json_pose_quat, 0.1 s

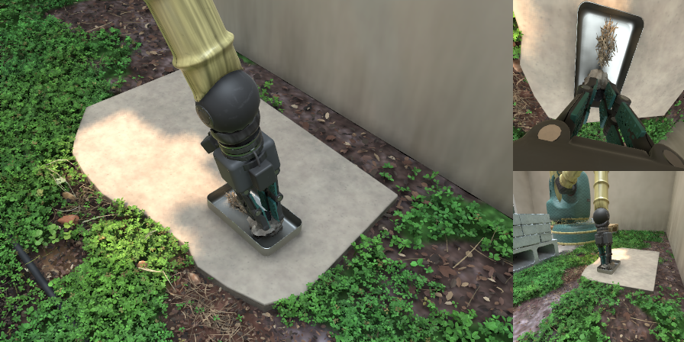R 683 -663 75, 18 -14 -97, 97 -12 20, 16. Camera 278 -1078 721, 49 53 -69, 74 -67 1
{"arm": {"position": [0.683, -0.663, 0.075], "rotation": [0.114, 0.748, 0.654, 0.022], "gripper": 0.016}}

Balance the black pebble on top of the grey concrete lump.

{"arm": {"gripper": 0.034}}
